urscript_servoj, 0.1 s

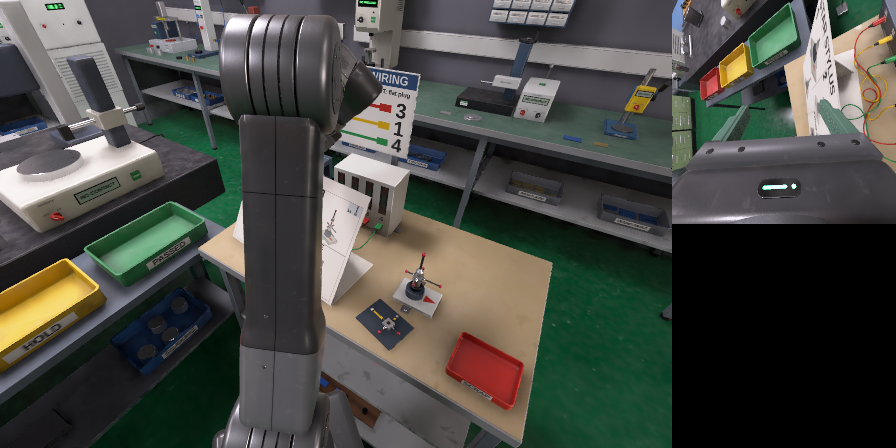R joints 26 32 60 45 90 -49, 591 -139 329, 28 65 -71, 45 -74 -50, 100. Torso joints 479. Base. Camera -88 -28 681, 73 -24 -64, -31 -95 0
servoj([0.4575, 0.5672, 1.0454, 0.7788, 1.5793, -0.8471])
rq_move(23)
set_torso([0.479])
set_base([0.000, 0.000, 0.0000])

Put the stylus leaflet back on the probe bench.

servoj([0.4291, 0.4920, 1.1118, 0.7795, 1.5701, -0.8187])
rq_move(1)
set_base([0.000, 0.000, -0.0007])
